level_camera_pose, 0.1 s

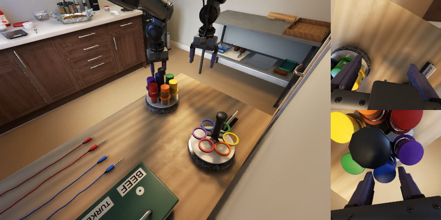R -40 427 710, 0 100 0, -96 0 -27, 48. L 174 367 705, 0 100 0, 87 0 -49, 94. Base. Camera 579, -1 70 71, 100 1 0
R490607427500600500404500473048 L544592426500600500587500451094 B500500500

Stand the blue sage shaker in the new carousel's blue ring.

R488599427
